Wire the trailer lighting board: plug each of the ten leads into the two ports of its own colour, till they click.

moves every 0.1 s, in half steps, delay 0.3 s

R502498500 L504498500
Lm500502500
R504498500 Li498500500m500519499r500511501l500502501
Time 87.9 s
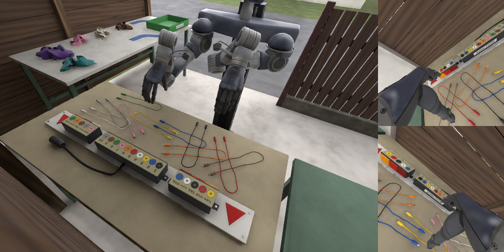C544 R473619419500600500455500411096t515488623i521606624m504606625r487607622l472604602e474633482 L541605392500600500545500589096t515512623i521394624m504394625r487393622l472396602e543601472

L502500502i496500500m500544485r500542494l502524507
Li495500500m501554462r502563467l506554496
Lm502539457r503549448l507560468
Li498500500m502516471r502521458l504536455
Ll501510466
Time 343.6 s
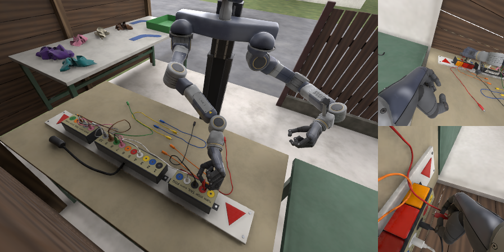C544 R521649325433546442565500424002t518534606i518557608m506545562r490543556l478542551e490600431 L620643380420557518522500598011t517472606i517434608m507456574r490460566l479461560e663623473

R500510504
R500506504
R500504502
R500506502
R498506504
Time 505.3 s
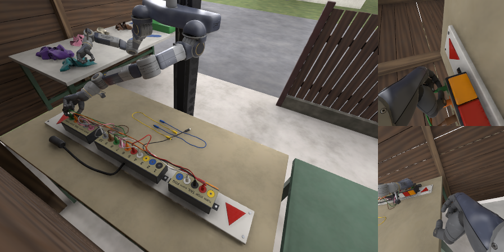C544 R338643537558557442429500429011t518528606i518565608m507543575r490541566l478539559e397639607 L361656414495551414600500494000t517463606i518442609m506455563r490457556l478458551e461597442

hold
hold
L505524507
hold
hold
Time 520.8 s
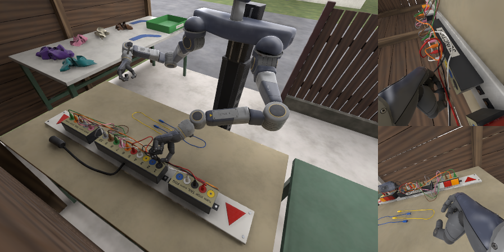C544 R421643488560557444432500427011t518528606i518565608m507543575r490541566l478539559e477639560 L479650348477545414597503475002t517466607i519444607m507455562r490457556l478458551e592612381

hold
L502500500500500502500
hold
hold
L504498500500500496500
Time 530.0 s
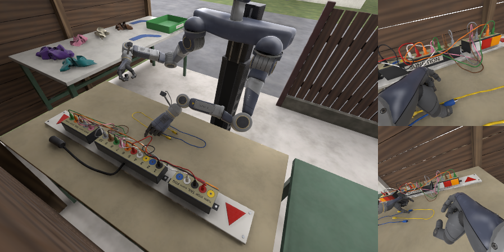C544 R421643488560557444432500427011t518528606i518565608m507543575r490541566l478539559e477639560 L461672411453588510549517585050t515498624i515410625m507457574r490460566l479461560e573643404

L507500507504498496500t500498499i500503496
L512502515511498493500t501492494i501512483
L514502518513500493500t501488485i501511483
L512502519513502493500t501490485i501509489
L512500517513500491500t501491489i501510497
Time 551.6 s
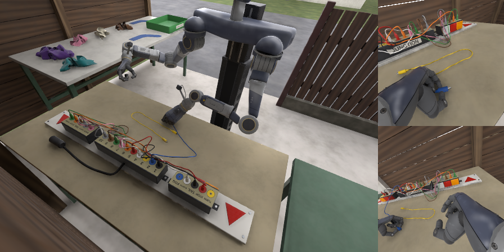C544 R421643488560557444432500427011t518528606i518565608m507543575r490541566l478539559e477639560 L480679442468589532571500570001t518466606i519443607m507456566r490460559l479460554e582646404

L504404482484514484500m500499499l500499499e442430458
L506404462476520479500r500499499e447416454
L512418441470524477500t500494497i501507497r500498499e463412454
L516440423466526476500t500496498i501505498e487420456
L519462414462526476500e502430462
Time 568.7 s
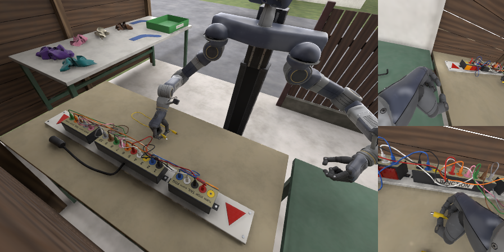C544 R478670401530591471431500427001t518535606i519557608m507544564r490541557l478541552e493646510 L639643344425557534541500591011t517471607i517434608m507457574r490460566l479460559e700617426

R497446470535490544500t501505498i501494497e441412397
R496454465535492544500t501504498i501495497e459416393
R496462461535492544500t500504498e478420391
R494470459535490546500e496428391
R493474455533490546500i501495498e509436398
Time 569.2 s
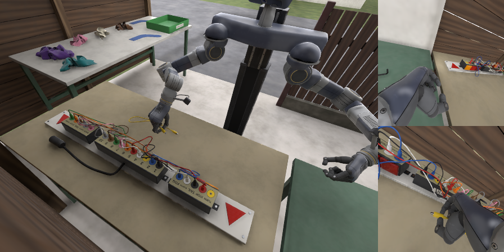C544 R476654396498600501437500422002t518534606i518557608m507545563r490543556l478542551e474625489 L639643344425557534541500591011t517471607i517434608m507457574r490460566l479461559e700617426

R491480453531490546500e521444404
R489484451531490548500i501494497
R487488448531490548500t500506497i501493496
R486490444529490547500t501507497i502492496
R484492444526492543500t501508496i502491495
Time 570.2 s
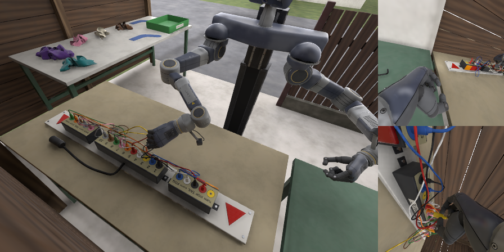C544 R468642369425550543450500413001t518534606i519556608m507545563r490543556l478542551e486600440 L639643344425557534541500591011t517471607i517434608m507457574r490460566l479461559e700617427

R494532495e511516495
Rt501508496i502491496
R500502504t500505498i501494498
hold
hold
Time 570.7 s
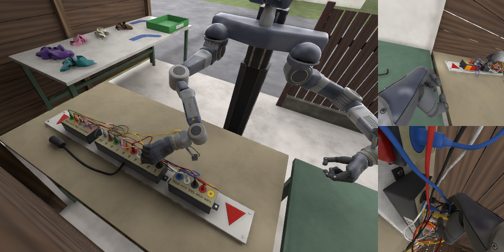C544 R464649359422545544451500413001t518535606i519556607m507545563r490543556l478542551e495603432 L639643344425557534541500591011t517471607i517434608m507457574r490460566l479460559e700617427

hold
R502498504497500506500
R504500504495500510500
R502508504497500508500
R500516504
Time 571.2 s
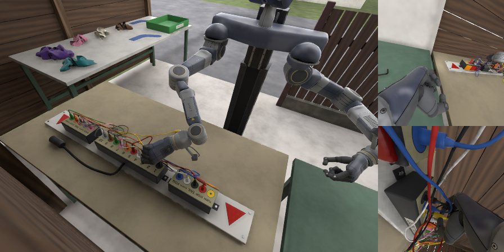C544 R464649359422545543452500413002t517534606i518556608m507545563r490543556l478542551e495603432 L639643344425557534541500591011t517471607i517434608m507457574r490460566l479460559e700617427

R500516504
R500512504
R496508504
R493504505t501507497i502492496
R491502507t501508496i502491495
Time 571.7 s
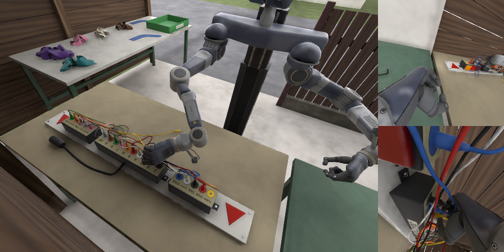C544 R464651359420542542452496413002t517534606i518556608m507545562r490543556l478542551e496605432 L639643344425557534541500591011t517471607i517434608m507457574r490460566l479460559e700617427

R491502507t501510495i502490494
R493500507t501511495i501489494
R495500506t501507496i501493496
R495498506t501506497i501494497
hold
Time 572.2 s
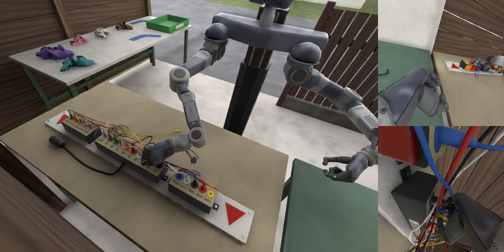C544 R463652359420542542452496413002t517534606i520556608m507545562r490543556l478542551e496606433 L639643344425557534541500591011t517471607i517434608m507457574r490460566l479461559e700617427

R498500504
hold
R498502502
R498504502
R500506504
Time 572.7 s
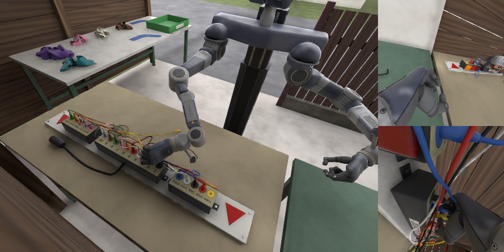C544 R462652360420542542452496413002t518534606i519556608m507545562r490543556l478542551e495606433 L639643344425557534541500591011t517471607i517434608m507457574r490460566l479460559e700617427

R500510504498500498500t501508497i502493496
R498510504493500489500t501509496i502491495
R500510504490500479500t501510496i502490495
R500510504487500474500t501511495i501489494
R500508504487498474500t502512494i501488493
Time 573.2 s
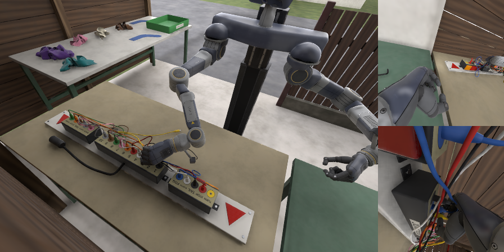C544 R462653360420543542452495413002t517534606i519556608m507545562r490543556l478542551e495607433 L639643344425557534541500591011t517471607i517434608m507457574r490460566l479460559e700617427

R499506506487498472500t503512494i502487492e471492525
R500506504487498474500
R502506502492500483500
R502506502497500494500
hold
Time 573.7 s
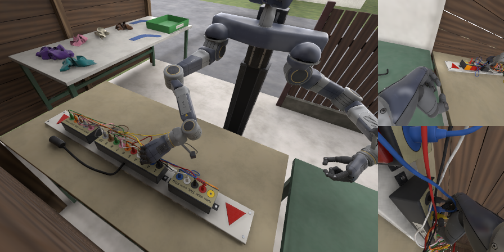C544 R462655360431563535452496413001t515535606i518556609m507545563r490543556l478542551e488605439 L639643344425557534541500591011t517471607i517434608m507457574r490460566l479460559e700617426

hold
R506508503496500500500t504515492i504485490
R508510503494500501500t505523485i505478483m500500501r500500501
R506514505496500502500t506528480i507474478
R504516504r500501500
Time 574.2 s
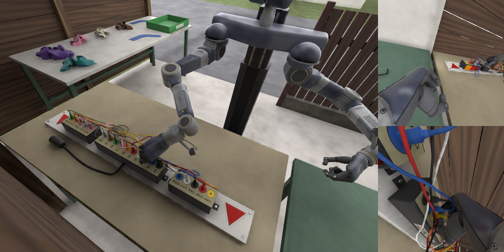C544 R462655360435569532451495413001t515535606i518556609m507545563r490543556l478542551e486605441 L639643344425557534541500591011t517471607i517434608m507457574r490460566l479460559e700617426

R504518502i507473477
R504520502m500500499
R502524504
R502526504
hold
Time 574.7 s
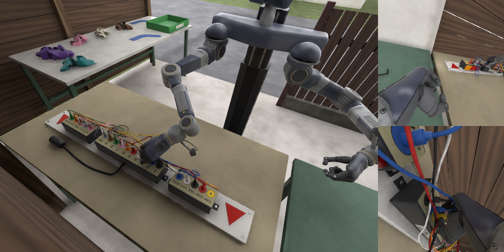C544 R463656360434569530451492413000t514536606i518557609m507545563r490543556l478542551e486606441 L639643344425557534541500591011t517471607i517434608m507457574r490460566l479461559e700617426

hold
hold
R504512502
R504506502
R502502500
R502498500
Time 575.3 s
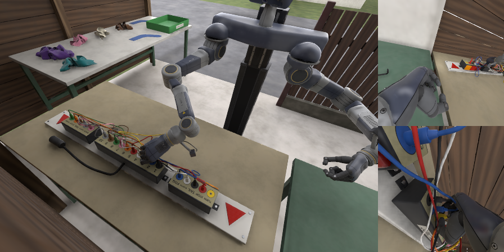C544 R463657360434569530451491413000t514536605i518558609m507545562r490543556l478542551e486607441 L640643344425557534541500591011t517471607i517434608m507457574r490460566l479461559e700617426

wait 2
Rt506525482i506474479m500500501r500499500
Rt504513493i503486489m500499505r500499502l501498502
Rt503499500i500502497m500498508r500499505l501498506
Rt503492501i499508499m499500506r500498505l500499505
Rt502491501i498509499m499500506r500499504l500499503
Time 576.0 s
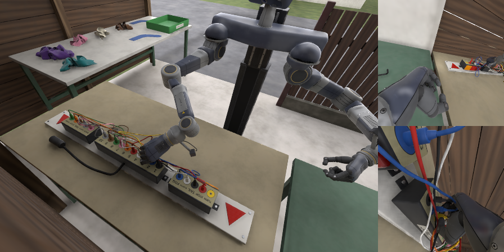C544 R463657360435569531451492413000t515536606i518557609m507545563r490543557l478541551e486607441 L639643344425557534541500591011t517471607i517434608m507457574r490460566l479461559e700617426

Rt501492500m500500505r500499504l500500502
Rt501495500i499502500m500500502r500499505
Rm500500501r500500505l500500502
R499484506t501499500r500500505
R501460506i500499500
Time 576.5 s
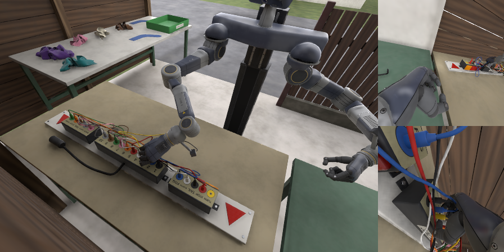C544 R463657359435569530451492413013t517527606i517566607m506543573r490541563l478539557e486607441 L639643344425557534541500591011t517471607i517434608m507457574r490460566l479460559e700617427

R506434517t500501500l501500501
R516416534498498498500t499503500r500500498e471460523
R524424553495492491500e457462546
R529450569492484481500
R532478580489478469500r500500499
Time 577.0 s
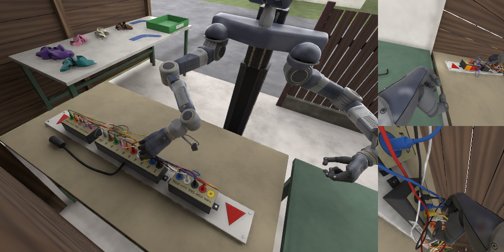C544 R465647362435570530452492413014t518526606i517566608m506543574r490540569l479539559e484604442 L639643344425557534541500591011t517471607i517434608m507457574r490460566l479461559e700617427

R531500584488472459500
R529514582487468454500e460538630
R528520575489468453500
R527522569493468451500
R525522565495466451500
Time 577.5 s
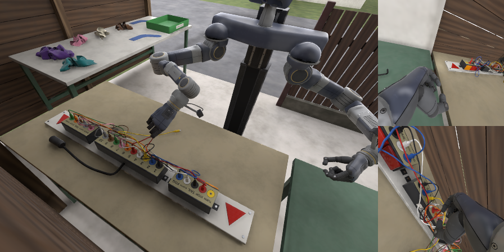C544 R473639380451586511468494405011t517528606i517566608m506543574r490540567l479539559e470602465 L639643344425557534541500591011t517471607i517434608m507457574r490460566l479460559e700617427

R523524565497466451500
R521524565499468450500
R521526563501468450500e525538567
R523530563505468452500
R525536563507468452500
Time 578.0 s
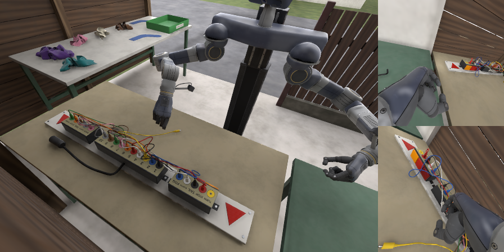C544 R482646398491600498497498400011t517528606i517566608m506543574r490540567l479539559e469615496 L639643344425557534541500591011t517471607i517434608m507457574r490460566l479460559e700617426

R525546563511468455500
R522556555510472461500
R518564542509480471500
R513564530508486483500e516526500
R506560515505494492500e512518499
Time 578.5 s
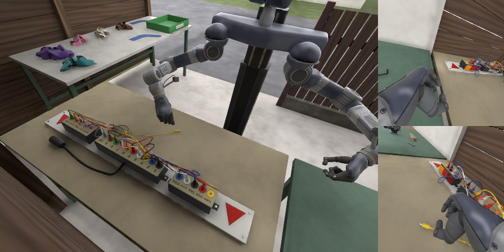C544 R490656415533594508525499403011t517528606i517566608m506543574r490540567l479539559e476626509 L639643344425557534541500591011t517471607i517434608m507457574r490460566l479461559e700617426

R503544506
hold
hold
hold
R500500502
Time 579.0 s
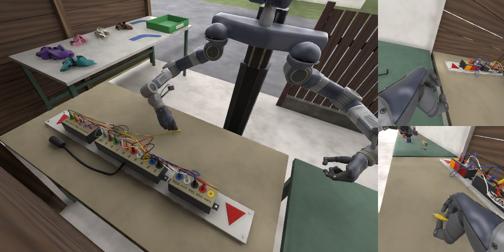C544 R493670420543589515533500406011t517528606i517566608m506543574r490540567l479539559e481633510 L639643344425557534541500591011t517471607i517434608m507457574r490460566l479460559e700617426

R500502500
R503512492500506500500
R505524487500510500500
R505532489500508500500
R503534492498506500500
R500526496
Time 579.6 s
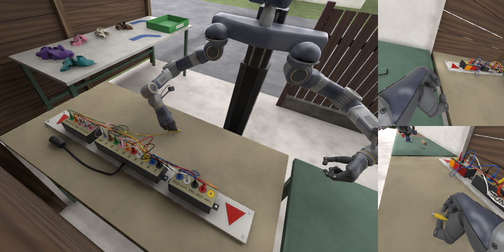C544 R493671419543589514531500405011t517528606i517566608m506543574r490540567l479539559e482634510 L639643344425557534541500591011t517471607i517434608m507457574r490460566l479460559e700617426

R500518500500502500500
R500510502
hold
hold
hold
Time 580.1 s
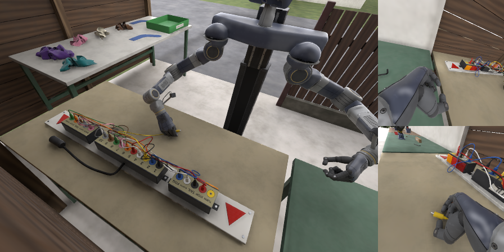C544 R494679417544589512527500404011t517528606i517566608m506543574r490540567l479539559e484637509 L639643344425557534541500591011t517471607i517434608m507457574r490460566l479460559e700617426

Rt500504501i501495501
hold
Ri500495500
Rt499503500i500495500
Ri500495500
Rt499503500i500495500
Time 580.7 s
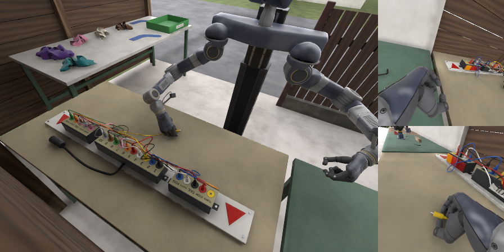C544 R493679417544589512526500404007t518530606i518562608m506543574r490540567l479539559e484637509 L639643344425557534541500591011t517471607i517434608m507457574r490460566l479461559e700617426

Rt499499500i500499500
Rt500503498i501496498m500500499r500500498l500500499
Rt501508496i502492495m500500497r500500497l500500497
Rt501511495i502490494m500500497r500500497
Rt500509496m500500497r500500497l501500497
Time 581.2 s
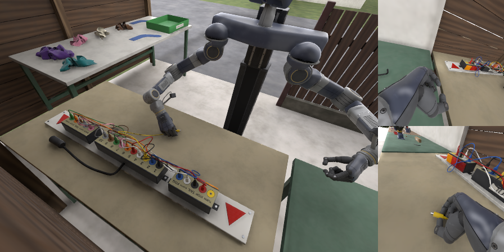C544 R494679417544589512526500404003t518533606i518558608m506543574r490540567l479539559e484637509 L639643344425557534541500591011t517471607i517434608m507457574r490460566l479460559e700617426

Rt500511495i501490495m500500497r500500497
Rm500500497r500500497l501501498
Rm500500497r500500497l500500498
hold
R500488502m500500497r500500497l500500498
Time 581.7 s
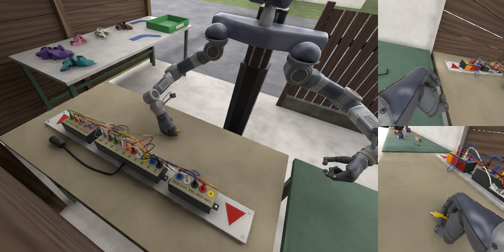C544 R494679417544589512527500404000t518535605i519557607m506543570r490540562l479539556e484638509 L639643344425557534541500591011t517471607i517434608m507457574r490460566l479461559e700617426

R500462502e485482504
R502430500497498506500t501508496i502491496m500501497r499501498l500501498e475468505
R506406497497496514500t501505498i501494498e470458503
R516396482493494523500t501503499i501495498l500501499e463452488
R529400459488490533500m500501499r500501499l500501499e458444465
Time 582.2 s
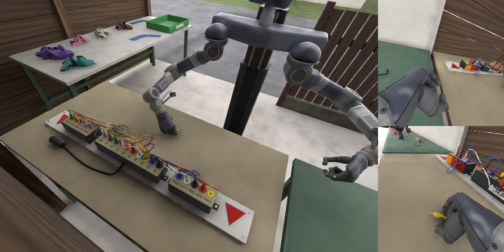C544 R494676417544589512527500404000t518535605i519557607m506543565r491540558l479540553e483636509 L639643344425557534541500591011t517471607i517434608m507457574r490460566l479461559e700617426

R541420436486488541500t500504498
R551446419485488545500r500502499
R556468412483488546500t500505497i501494496
R556480410479488548500t500506497i501493496e483456402
R556488412477486548500t501508496i502492495e493460399
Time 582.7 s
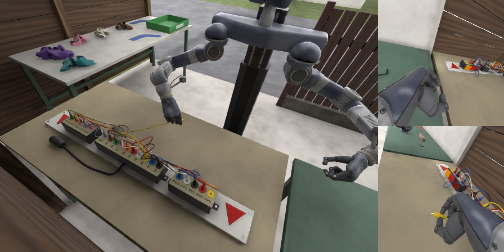C544 R498651408519598507533500406002t518534606i519557608m506545563r490541556l478541551e473622503 L639643344425557534541500591011t517471607i517434608m507457574r490460566l479460559e700617426

R555490415477486548500t501509496i502491495e505466396
R553492415475486548500t501510495i502490494e517474397
R552492413473486547500i502489494e527480400
R550494413473486545500t501511495i502488494e537488403
R550494413471486545500e544490408
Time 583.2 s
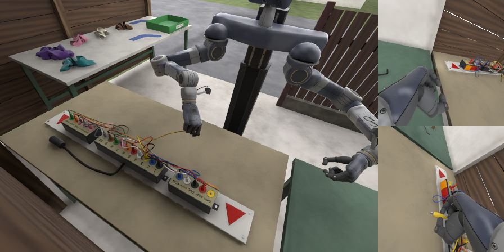C544 R512645383475596488545501411002t518534606i519557608m506545563r490543556l478541551e469611475 L639643344425557534541500591011t517471607i517434608m507457574r490460566l479460559e700617426

R548494409471488543500e554496411
R547496402471488541500e559500418
R535500397474488537500e562500426
R521500396476490534500e559498438
R505508398481492524500
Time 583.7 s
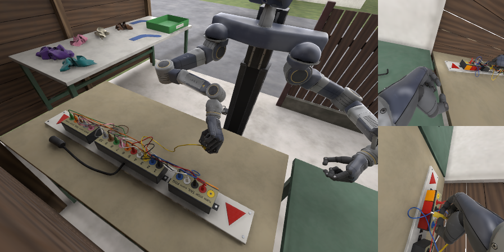C544 R525642357442572461556500417001t518534606i519556608m506545563r490543556l478541551e480606449 L639643344425557534541500591011t517471607i517434608m507457574r490460566l479461559e700617426

R492522403489496513500
R482534424495498508500
R481542454
R484538480
R489522495
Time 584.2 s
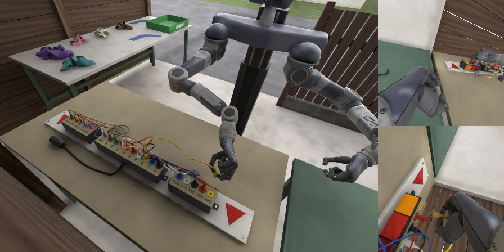C544 R531642328431547445563500422001t518534606i519556608m506545563r490543556l478541551e496607432 L639643344425557534541500591011t517471607i517434608m507457574r490460566l479460559e700617427

Rt501508496i501492495
Rt501505498i501495497
hold
hold
hold
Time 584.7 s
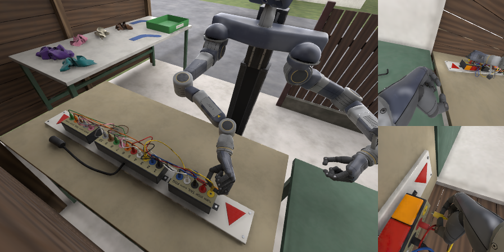C544 R529649321431545444563500422001t518534606i519556608m506545563r490543556l478541551e501610430 L639643344425557534541500591011t517471607i517434608m507457574r490460566l479461559e700617427

R496498504
hold
hold
R500498502
hold
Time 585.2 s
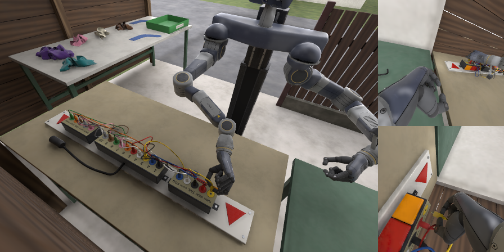C544 R528649321431545444563500422002t519534606i519556608m506545563r490543556l478541551e500610430 L639643344425557534541500591011t517471607i517434608m507457574r490460566l479460559e700617427

R500500502498500500500
R504508502495500508500
R506516503492500515500e517508492
R506514503495500513500e515506494
R502508502
R500506504
R500506504
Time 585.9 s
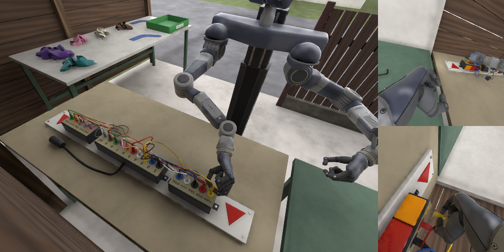C544 R529651320428540443563501422002t519534606i519556608m506545563r490543556l478541551e502611430 L639643344425557534541500591011t517471607i517434608m507457574r490460566l479460559e700617427

R498506504
R500508502500500498500
R500508502507500493500
R500506504512500485500
R500504504514502481500t501506497i501493496
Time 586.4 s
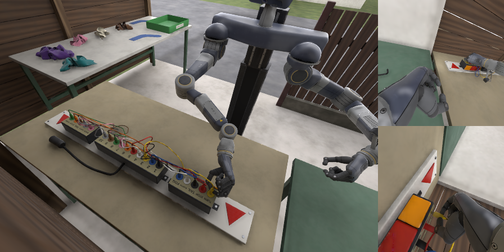C544 R529653320427537442563502422002t519534606i519556608m506545563r490543556l478541551e503613430 L639643344425557534541500591011t517471607i517434608m507457574r490460566l479460559e700617427

R500504504514502483500t501508497i501492496
R500502502509500489500t502509496i502491495
Rt502510495i502490494
Rt502511495i502489493
Ri502488493
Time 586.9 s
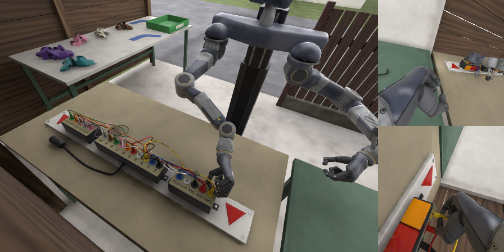C544 R530654321432551447563502422002t518534606i518556608m506545563r490543556l478541551e502611430 L639643344425557534541500591011t517471607i517434608m507457574r490460566l479460559e700617427

R500504504t502514493i503486491m500500501l500500501
R497506506494500495500t504523486i504478483r500500501
R493508509491500491500t505527481i502474477
R495508508493500493500r500501500
R495510506t507528480
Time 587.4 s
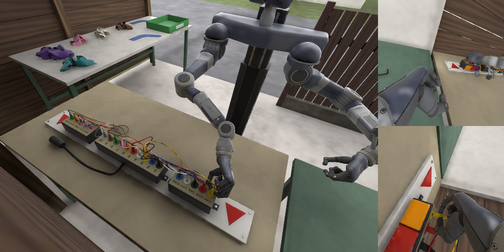C544 R530654320433553447563502422002t518534606i523557609m506545563r490543556l478541551e502610430 L639643344425557534541500591011t517471607i517434608m507457574r490460566l479461559e700617427

R498514504i507473477m500500499l500500499
R498518504r500500499
R498518504
R497518506e502502500
R497518506
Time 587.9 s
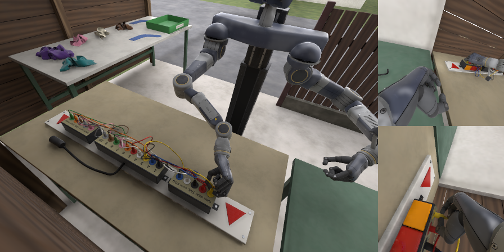C544 R529656321435553445563495422001t516536606i518557609m506545563r490543557l478541551e500614432 L639643344425557534541500591011t517471607i517434608m507457574r490460566l479461559e700617426

hold
hold
hold
R498510504t507526481
R500504504
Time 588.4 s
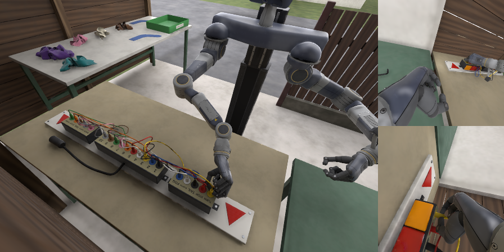C544 R529656321435552444563495422000t516536606i518558609m506545563r490543556l478541551e501613432 L639643344425557534541500591011t517471607i517434608m507457574r490460566l479460559e700617426

R500500502
R500496502
hold
hold
hold
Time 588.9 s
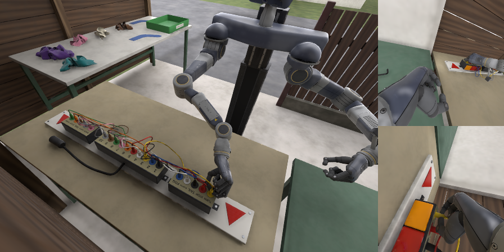C544 R529656321435553445563496422000t516536606i518558609m506545563r490543556l478541551e501613432 L639643344425557534541500591011t517471607i517434608m507457574r490460566l479460559e700617426

hold
R502496502
R504496502
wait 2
Rt503515492i503484490
Rt499500500i500499500
Rt500499500i500502500
Rt500497500i499503500
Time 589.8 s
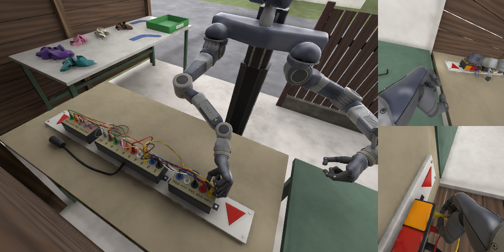C544 R529656321435553445563496422000t517536606i518557609m506545563r490543556l478541551e501613431 L639643344425557534542500591011t517471607i517434608m507457574r490460566l479461559e700617427

Rt500496500i499504499
Rt500493500i499508499m500499503r500499502l500499501
Rt500496500i499506499m500499507r500497504l501498505
R498498504m500498507r500499505l501499504
Rm500500506r500499503
